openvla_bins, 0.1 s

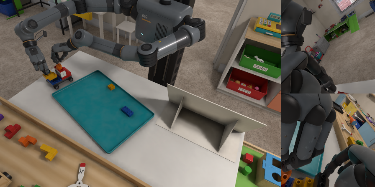R -526 -126 1056, -5 70 71, 54 62 -57, 13, tips 17 26 123, 25 67 124, 6 45 63, -14 43 56. L -461 -195 1095, -36 65 67, 93 21 30, 0, tips 16 -40 123, 24 -51 124, 6 -50 124, -13 -52 121. Base. Camera 1607, 8 -68 -72

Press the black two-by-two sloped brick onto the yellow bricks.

128 128 128 128 128 128 0 128 128 128 128 128 128 128 128 128 128 128 128 128 128 128 128 128 128 0 128 128 128 128 128 128 128 128 128 128 128 128 128 128 128
